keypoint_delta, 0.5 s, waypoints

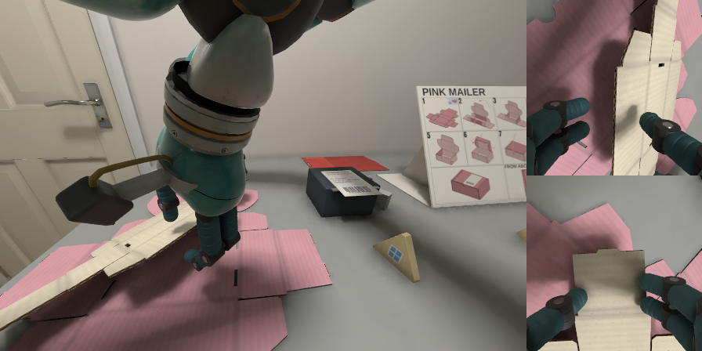R -83 186 370, 32 92 -22, 75 -39 -53, 46, tips 0 -33 145, 12 30 146, -12 31 146. L -97 155 170, -39 88 26, -72 -47 51, 44, tips 0 31 146, 12 -29 147, -12 -29 147. Base. Head -45 25. Camera 1048, 0 42 91, 100 0 0

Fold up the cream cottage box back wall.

R501501499510494492488506508t500514497i500489497m500489498 L486508510497498502503502498t500500500i500500500m500500500 B500500500
